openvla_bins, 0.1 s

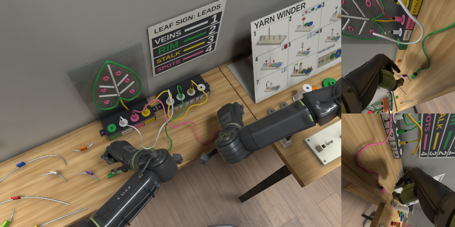R 219 21 872, 62 7 78, -42 -82 40, 9, tips 15 30 124, 15 63 125, 6 43 74, -10 40 66, -21 39 60. L -178 159 806, -61 59 53, 45 80 -39, 9, tips 15 -30 124, 15 -64 125, 6 -44 74, -10 -40 66, -22 -40 59. Base. Camera 858, -1 -44 -90

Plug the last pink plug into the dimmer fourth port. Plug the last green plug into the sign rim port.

128 130 131 128 128 128 23 128 128 128 128 128 128 128 128 128 128 128 128 128 128 128 128 130 131 126 127 130 24 128 128 128 128 128 128 128 128 128 128 128 128 128 128 128 128 128 128
